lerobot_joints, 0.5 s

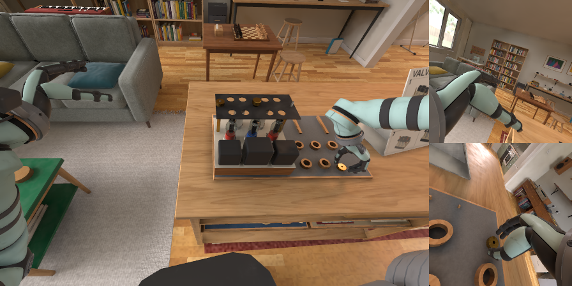R joints 98 91 -120 103 -125 105 -48, 359 -514 39, 0 -1 -100, -74 -68 1, 31, tips 12 17 104, 18 61 105, 4 61 105. L joints 38 32 -1 144 49 -96 123, 490 149 325, 59 -75 -30, -81 -53 -25, 81, tips 13 10 103, 18 -89 104, 3 -89 105. Torso joints 216. Base. Camera 155 -17 512, 61 -14 -78, -19 -98 3
{"right_j1.pos": 97.6, "right_j2.pos": 90.8, "right_j3.pos": -120.4, "right_j4.pos": 102.9, "right_j5.pos": -124.8, "right_j6.pos": 105.4, "right_j7.pos": -47.6, "right_grip.pos": 39, "right_thumb_x.pos": 12.3, "right_thumb_y.pos": 17.4, "right_thumb_z.pos": 104.5, "right_index_x.pos": 17.8, "right_index_y.pos": 61.4, "right_index_z.pos": 105.0, "right_middle_x.pos": 3.7, "right_middle_y.pos": 60.9, "right_middle_z.pos": 105.4, "left_j1.pos": 38.1, "left_j2.pos": 31.6, "left_j3.pos": -1.2, "left_j4.pos": 143.5, "left_j5.pos": 49.4, "left_j6.pos": -95.5, "left_j7.pos": 122.7, "left_grip.pos": 100, "left_thumb_x.pos": 12.7, "left_thumb_y.pos": 10.3, "left_thumb_z.pos": 103.3, "left_index_x.pos": 17.8, "left_index_y.pos": -89.0, "left_index_z.pos": 104.3, "left_middle_x.pos": 3.4, "left_middle_y.pos": -89.5, "left_middle_z.pos": 105.3, "t1.pos": 216.0, "forward.pos": 0.0, "left.pos": 0.0, "turn_left.pos": 0.0}

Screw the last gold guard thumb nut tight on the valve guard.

{"right_j1.pos": 95.5, "right_j2.pos": 89.6, "right_j3.pos": -119.9, "right_j4.pos": 102.2, "right_j5.pos": -124.1, "right_j6.pos": 103.3, "right_j7.pos": -46.0, "right_grip.pos": 8, "right_thumb_x.pos": 12.4, "right_thumb_y.pos": 24.1, "right_thumb_z.pos": 104.5, "right_index_x.pos": 17.8, "right_index_y.pos": 53.5, "right_index_z.pos": 105.0, "right_middle_x.pos": 3.7, "right_middle_y.pos": 50.8, "right_middle_z.pos": 105.1, "left_j1.pos": 38.1, "left_j2.pos": 31.6, "left_j3.pos": -1.2, "left_j4.pos": 143.6, "left_j5.pos": 49.4, "left_j6.pos": -95.5, "left_j7.pos": 122.8, "left_grip.pos": 100, "left_thumb_x.pos": 12.7, "left_thumb_y.pos": 10.2, "left_thumb_z.pos": 103.3, "left_index_x.pos": 17.8, "left_index_y.pos": -89.0, "left_index_z.pos": 104.3, "left_middle_x.pos": 3.4, "left_middle_y.pos": -89.4, "left_middle_z.pos": 105.3, "t1.pos": 216.0, "forward.pos": 0.0, "left.pos": 0.0, "turn_left.pos": 0.0}
